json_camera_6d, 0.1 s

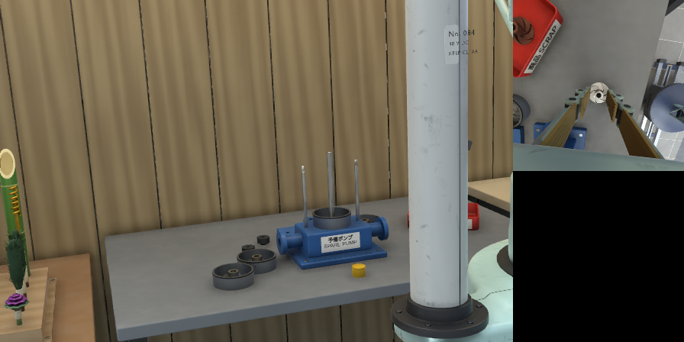R 400 146 1552, 7 98 21, 25 19 -95, 42. Camera 536, -6 -97 -21
{"arm": {"position": [0.400, 0.146, 1.552], "rotation": [0.967, -0.114, 0.228, 0.246, 0.189, -0.951], "gripper": 0.042}}

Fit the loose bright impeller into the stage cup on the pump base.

{"arm": {"position": [0.400, 0.147, 1.553], "rotation": [0.967, -0.114, 0.228, 0.246, 0.188, -0.951], "gripper": 0.011}}
